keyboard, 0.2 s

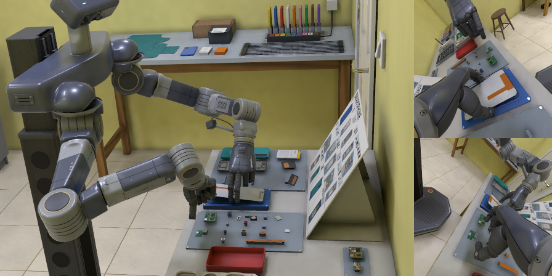R -93 823 1412, 0 100 2, 18 -2 98, 35, tips 15 12 111, 15 81 112, 6 43 74, -10 40 66, -21 39 60. L 16 864 1586, -9 100 1, 14 0 99, 69, tips 16 -4 124, 24 -88 125, 6 -89 125, -10 -43 56, -22 -42 51. Base. Camera 895, -3 40 92, 100 8 0

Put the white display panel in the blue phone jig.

L> f1 l1 x15
